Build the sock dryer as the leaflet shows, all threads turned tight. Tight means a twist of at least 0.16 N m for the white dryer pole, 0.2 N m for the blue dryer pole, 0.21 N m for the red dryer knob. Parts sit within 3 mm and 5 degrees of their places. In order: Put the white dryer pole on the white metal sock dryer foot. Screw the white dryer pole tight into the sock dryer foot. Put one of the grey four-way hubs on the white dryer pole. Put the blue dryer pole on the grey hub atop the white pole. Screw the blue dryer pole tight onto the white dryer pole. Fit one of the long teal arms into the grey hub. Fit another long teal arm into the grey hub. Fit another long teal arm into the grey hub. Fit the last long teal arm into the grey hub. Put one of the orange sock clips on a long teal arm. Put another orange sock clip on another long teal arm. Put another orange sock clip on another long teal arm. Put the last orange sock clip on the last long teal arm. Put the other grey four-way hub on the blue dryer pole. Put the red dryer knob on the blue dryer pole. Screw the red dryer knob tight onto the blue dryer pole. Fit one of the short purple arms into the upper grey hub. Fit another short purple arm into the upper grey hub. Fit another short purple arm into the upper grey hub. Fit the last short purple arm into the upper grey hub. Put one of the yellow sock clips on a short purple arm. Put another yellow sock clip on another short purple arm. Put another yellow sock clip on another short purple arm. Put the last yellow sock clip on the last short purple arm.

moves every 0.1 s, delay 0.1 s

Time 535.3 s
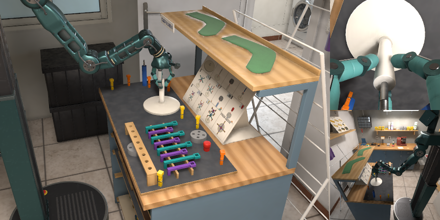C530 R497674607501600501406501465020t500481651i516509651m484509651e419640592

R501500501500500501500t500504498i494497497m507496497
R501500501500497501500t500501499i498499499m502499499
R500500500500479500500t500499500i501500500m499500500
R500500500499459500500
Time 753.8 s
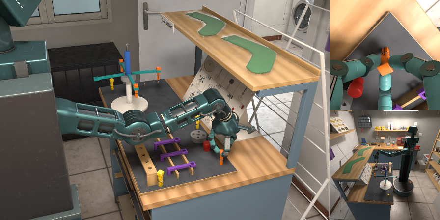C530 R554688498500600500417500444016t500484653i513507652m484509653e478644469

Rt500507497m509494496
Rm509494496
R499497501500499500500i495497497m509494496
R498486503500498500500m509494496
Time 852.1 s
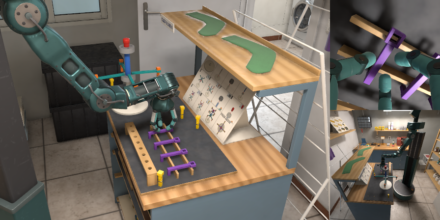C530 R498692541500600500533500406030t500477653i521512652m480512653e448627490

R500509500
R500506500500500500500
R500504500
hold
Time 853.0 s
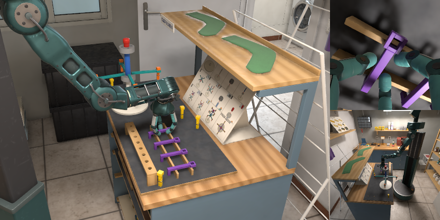C530 R498695541500600500533500406026t500479653i519511652m482510653e449627491

Rt500506500i496498500m505497500
Rt500500499i496498500m505497499
Ri496498500m506496499
Ri501500500m507496499
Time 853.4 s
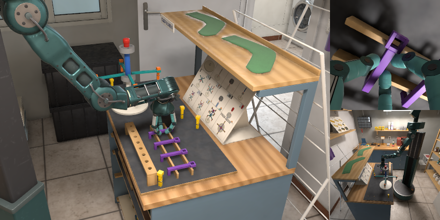C530 R498694541500600500533500406018t500483654i515509653m485508654e449627491

Rt500507498i497498498m503498498
Rt500511496i494496496m505497496
Rt500510497m503497497
Ri495497498m504497497
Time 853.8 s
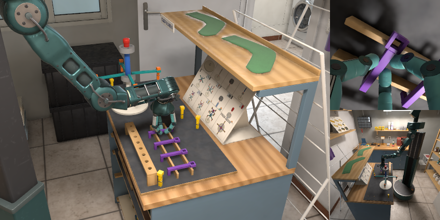C530 R498695541500600500533500406013t500483653i513507651m489506652e449627491

Rt500508497i496497498
Ri497497499m504497498
Ri497497498m504496498
R500498500i497497498m503496498
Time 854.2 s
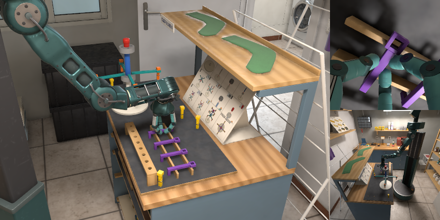C530 R498695541500600500533500406013t500483653i513507652m489506652e449627491

R500486500i497496498m503496498
R500473501i497496498m503496498
R499463509500498500500i497496499m503496498
R498459518500497500500i497496499m503496498
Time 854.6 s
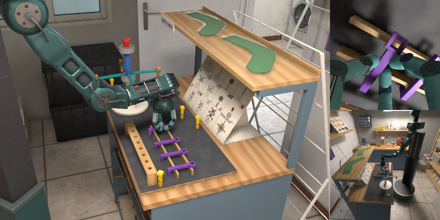C530 R498687542500600500533500406013t500482653i513507651m489506652e448627491

R497459527500496500500t500509497i497496498m503496498
R497461533500495501500i497495498m502496498
R496462536500495501500i497495497m502496498
R495462536500495500500t500509496i498495498m502496498
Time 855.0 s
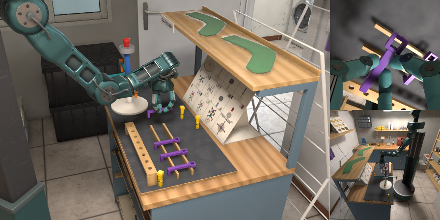C530 R497672552500600500539500408013t500483654i513507652m489506652e451623497

R495463535500496500500i498495498m502495498
R495462536500496500500i498495498m502495498
R494463535500497500500i498495498m502495498
R493462536500498500500i498495498m502495498
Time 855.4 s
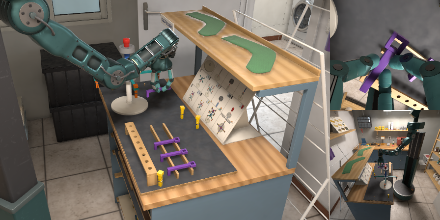C530 R495656567500600500544500410013t500483653i513507651m489506652e455614508

R492462535i498495498m502495499
R491462535500499501500i498495498m501495499
R491462534i498495498m502495498
R490461534501500500500i498495498m502495498
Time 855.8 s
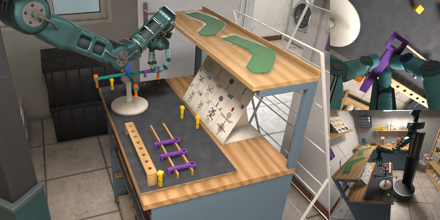C530 R491638584499600499547500412013t500483653i513507651m489507652e458598523

R489461533501502499500i498495498m502495498
R487462533i498495499m501495499
R485465534501503500500i498495499m501495499
R483469535502504500500i498495498m501495498
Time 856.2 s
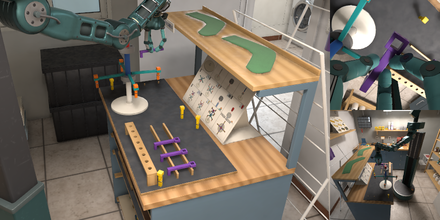C530 R487624596500600500545500411013t500483653i513507651m489506652e457587530

R480479533504504501500i498495498m502495498
R480490529506503502500i498495498m502495498
R485505519505502502500i498495498m502495498
R492513510503501502500i498495498m502496498
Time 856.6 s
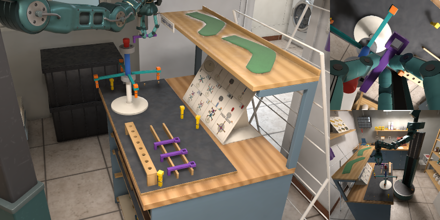C530 R479614610499600505540505409013t500483653i513507652m489506652e454577537

R497511503i498495498m502496498
Ri498495498m502496498
Ri498495499m502496499
R500500500t500509496i498495499m502496499
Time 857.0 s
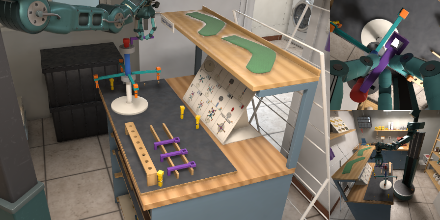C530 R477618613497600507539508408013t500483653i513507651m489506652e452578537

Ri498495499m502496499
Ri498495498m502496499
Ri498495497m502496498
R500502500501500500500i498495498m502496498
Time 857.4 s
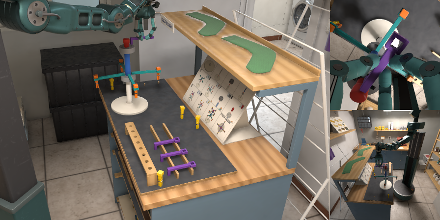C530 R476618613497600507539508408013t500483653i513507652m489507653e452578537

R500504499i498495498m502495498
R500504499501500501500i498495498m502496498
R500503500i498495498m502496498
R500504500i498495498m502496498
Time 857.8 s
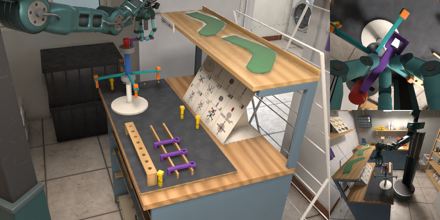C530 R476619613496600509539509409013t500483653i513507651m489506652e452580537

R499505500i498495499m502496499
R499505500i498495499m502496499
R500504500i498495499m502496499
Ri498495498m502496499
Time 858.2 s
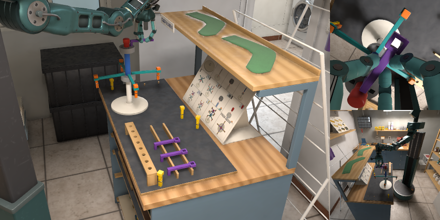C530 R476621613496600509539510409013t500483653i513507652m489507652e452581536

Ri498495498m502496499
Ri498495498m502496498
Ri498495498m502496498
R500500500i498495498m502496498
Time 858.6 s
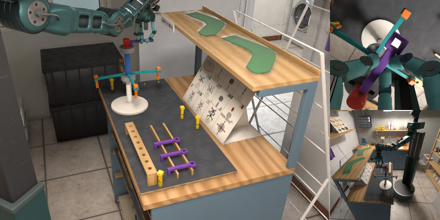C530 R476622613496600509539510409013t500483653i513507652m489506652e452581536

R500501500500500499500i498495498m502496499
R499503500500500498500i498495498m502496499
R499503499501500498500i498495498m502496499
R499503499501500498500i498495498m502496498
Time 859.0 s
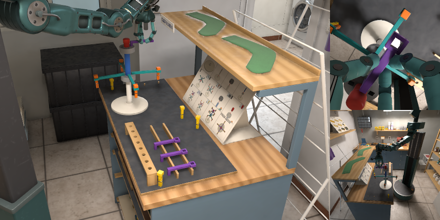C530 R476622613497600509539509409013t500483653i513507652m489507653e452582536

R500504500i498495498m502496498
R500504501500500500500i498495498m502496498
R500503500i498495498m502496498
R500502499i498495498m502496498
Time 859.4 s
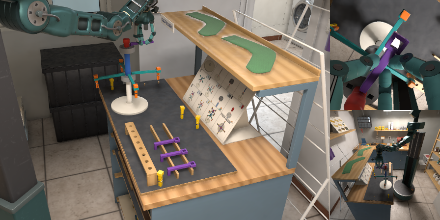C530 R476624613499600510540509409013t500483653i513507652m489506652e451584536

R500503499i498495498m502496498
R500503500t500507497i499496499m501497499
Rt500502499i499499500m500499500
Rt500499500i501500500m499500500
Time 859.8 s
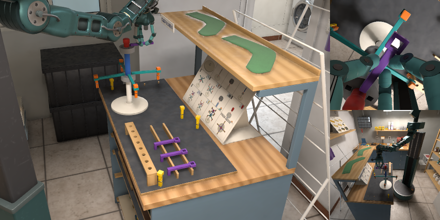C530 R476625612499600510540509409014t500483653i513507652m489507652e451585536

Rt500499500i501501500m499501500
Rt500499500i502501500m498501500
Rt500498500i503501500m497502500
Rt500496499i504503500m494503500
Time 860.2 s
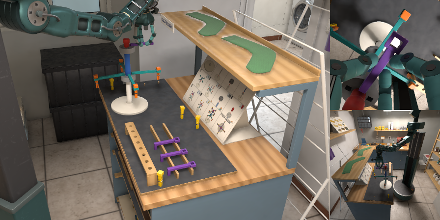C530 R476625612499600510540509409017t500480654i514508652m488507652e451585536

Rt500498499i504502500
hold
Rt500501499
hold
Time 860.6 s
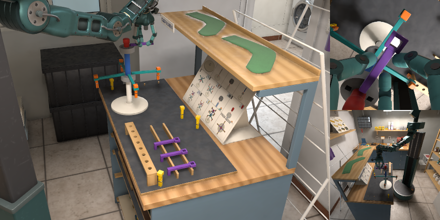C530 R476625612499600510540509409026t500478652i518511652m482510652e451585536

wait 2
R501487499499500500500m499501500
R503475496498498500500
R509478484495488499500
R515493471492479498500
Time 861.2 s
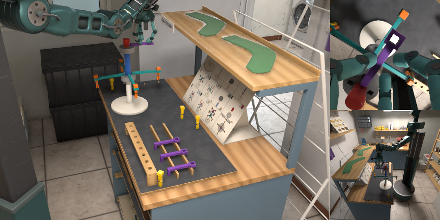C530 R477619611499600508542507410026t500478652i518511652m481511652e453580536

R519510465494473498500
R520525464496470499500t500499500i501501500
R518537464497469500500
R516541465499469501500
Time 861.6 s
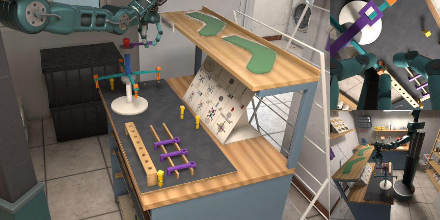C530 R485625596500600499574499433027t500478652i519511652m481511652e460579532

R515544465500471501500
R513545464500473500500
R512545463500474500500
R511544463500474500500
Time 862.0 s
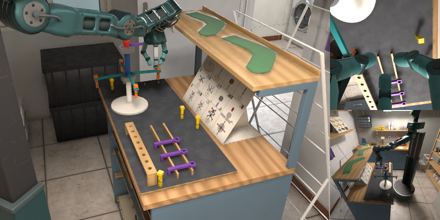C530 R491644581500600499595500469028t500478652i520511652m481511652e465583527

R511544463501474499500
R511544463501474498500
R511541462501472497500
R511538462501470497500
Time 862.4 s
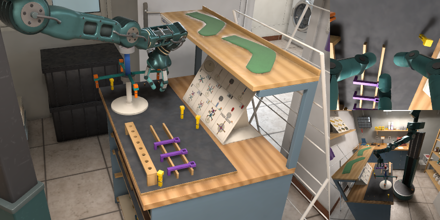C530 R496662565502600501600498507028t500477652i520511652m481511652e467587521

R510534464500469497500
R510529467500468498500
R510524468499468499500
R510519470499469499500t500499500m499501500e497517490
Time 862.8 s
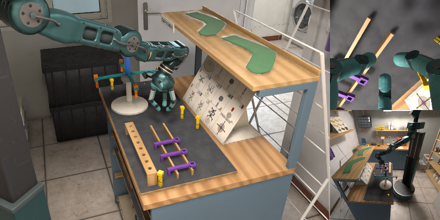C530 R501676550504600503586495550028t500477652i520511652m481511652e468592517

R510516471498469500500e494522488
R511514470498468501500e494522487
R512511471498468501500e493522486
R511510470498469501500
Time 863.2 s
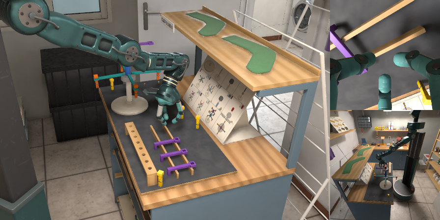C530 R506683537502600503555497584029t500477652i520511652m480512652e466601511

R511508467498469501500
R510505465498468501500
R507502462499468500500
R504500460500470500500
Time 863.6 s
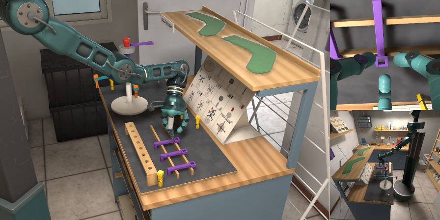C530 R510686525500600501517499598030t500477652i520511652m480512652e461612504

R500500462500473500500
R499501468499476499500
R498508478499482499500
R499512487500489499500
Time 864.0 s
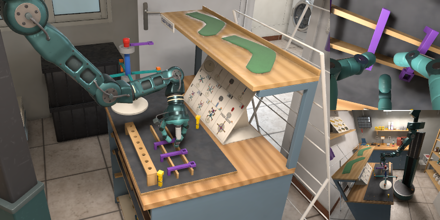C530 R511686508500600500474500597030t500477652i520511652m480512652e449627490

R499509494500495499500
hold
R500501500
hold
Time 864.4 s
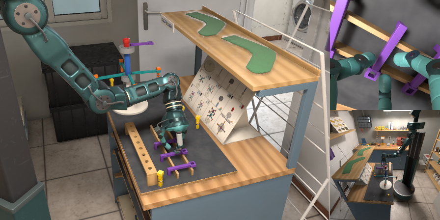C530 R510689506501600500467500595030t500477652i520511652m480512652e447628489

R500501501
R500505501
R500510502501499501500
R501511501
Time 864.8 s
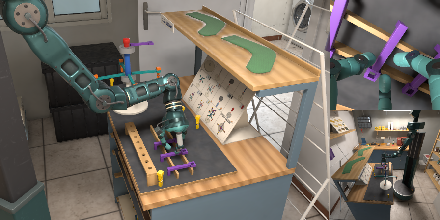C530 R510691506500600500467500595030t500477652i520511652m480512652e448628489

R501510501500500500500
R500507500
R500504500
hold
